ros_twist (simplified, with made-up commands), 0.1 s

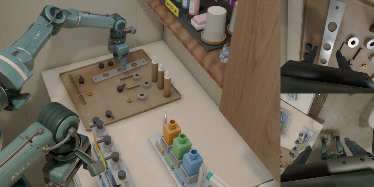R 416 -9 353, 0 0 -100, 0 -100 0, 110. L 135 780 51, 0 0 -100, 80 -60 0, 60. Base. Camera 750 -380 1063, -30 67 -67, 92 39 -2

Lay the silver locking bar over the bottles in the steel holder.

right_twist: {linear: {x: 0.000, y: 0.000, z: 0.000}, angular: {x: 0.00, y: 0.00, z: 0.00}}
right_gripper: {position: 0.110}
left_twist: {linear: {x: -0.005, y: 0.008, z: -0.080}, angular: {x: 0.00, y: 0.00, z: 0.00}}
left_gripper: {position: 0.060}
cmd_vel: {linear: {x: 0.000, y: 0.000}, angular: {z: 0.00}}
